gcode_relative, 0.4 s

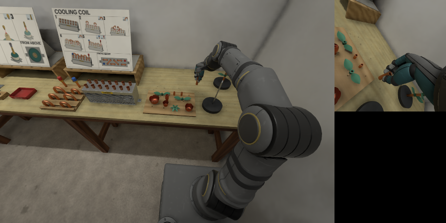R 544 45 148, 0 0 -100, 96 29 0, 4, tips 13 30 105, 21 47 106, 5 46 106. Camera 14 165 547, 61 5 -79, 8 -100 0

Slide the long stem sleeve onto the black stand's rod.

G91 G1 X-28.4 Y-55.7 Z58.7 A0.0 B0.0 C0.0 S0.0
